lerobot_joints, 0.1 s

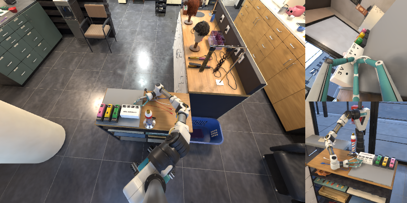R joints 30 52 -27 65 145 -83 78, 564 -273 45, 18 98 -5, 6 -6 -100, 3, tips 0 -12 199, 1 5 198, -7 4 198. Torso joints 367. Base. Head -42 60. Camera 51 -60 1026, 37 -33 -87, -67 -74 0
{"j1.pos": 29.8, "j2.pos": 51.8, "j3.pos": -27.4, "j4.pos": 64.9, "j5.pos": 144.9, "j6.pos": -83.3, "j7.pos": 77.7, "grip.pos": 2, "thumb_x.pos": 0.0, "thumb_y.pos": -12.0, "thumb_z.pos": 199.1, "index_x.pos": 1.3, "index_y.pos": 4.7, "index_z.pos": 197.7, "middle_x.pos": -6.6, "middle_y.pos": 3.5, "middle_z.pos": 197.8, "t1.pos": 367.4, "forward.pos": 0.0, "left.pos": 0.0, "turn_left.pos": 0.0, "pan.pos": -42.1, "tilt.pos": 60.0}

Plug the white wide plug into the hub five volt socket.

{"j1.pos": 29.1, "j2.pos": 51.8, "j3.pos": -27.5, "j4.pos": 66.0, "j5.pos": 145.2, "j6.pos": -82.8, "j7.pos": 77.4, "grip.pos": 9, "thumb_x.pos": 0.0, "thumb_y.pos": 10.0, "thumb_z.pos": 191.1, "index_x.pos": -18.7, "index_y.pos": -10.3, "index_z.pos": 186.7, "middle_x.pos": 14.4, "middle_y.pos": -8.5, "middle_z.pos": 187.8, "t1.pos": 367.3, "forward.pos": -0.1, "left.pos": 0.1, "turn_left.pos": 0.0, "pan.pos": -42.0, "tilt.pos": 60.0}
